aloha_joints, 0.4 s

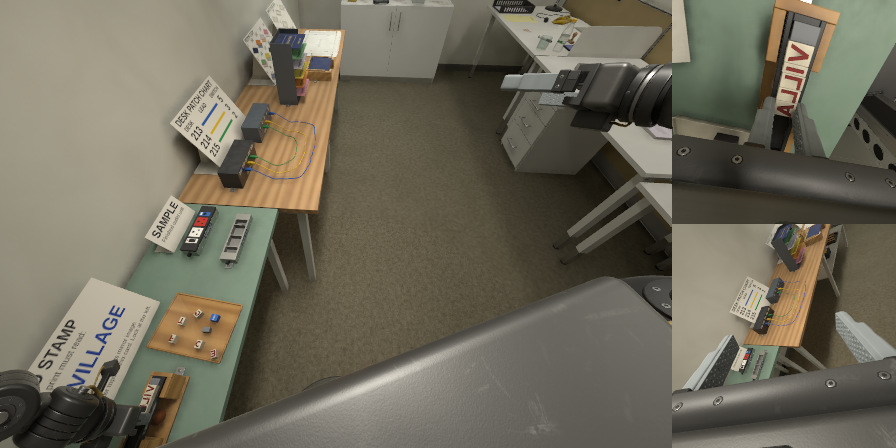R joints 58 118 -45 142 -25 -8 -40, 419 -453 640, 91 18 -36, 4 -93 -37, 110. L joints 63 65 -123 119 -40 -34 -72, 262 405 107, 0 0 -100, -38 -92 0, 21. Torso joints 916. Camera 120 -23 844, 57 -19 -80, -32 -95 0
[1.107, 1.134, -2.143, 2.069, -0.697, -0.593, -1.250, 0.19, 1.014, 2.063, -0.790, 2.481, -0.432, -0.147, -0.699, 1.00, 0.916]

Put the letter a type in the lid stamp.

[1.107, 1.127, -2.144, 2.071, -0.705, -0.605, -1.239, 0.31, 1.014, 2.063, -0.790, 2.481, -0.432, -0.147, -0.699, 1.00, 0.916]
